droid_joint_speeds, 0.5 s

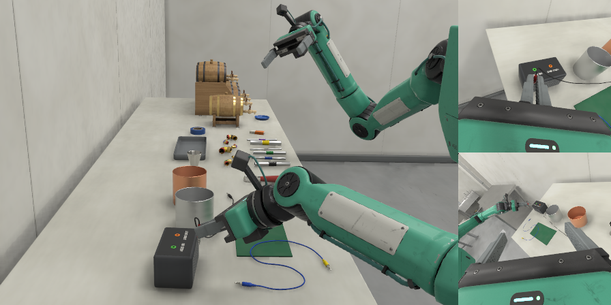R joints 19 52 28 114 -69 90 -3, 483 -401 1232, 46 80 -39, 70 -59 -39, 110. L joints 55 48 -69 109 -148 41 42, 682 147 976, 74 -43 -52, -50 -86 0, 6. Torso joints 674. Camera 669 927 1360, -3 -96 -29, -100 3 2

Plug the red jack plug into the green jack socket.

[0.00, 0.00, 0.00, 0.00, 0.00, 0.00, 0.00, 0.00, 0.04, -0.10, -0.01, -0.12, 0.03, 0.00, -0.04, 1.00, 0.000]
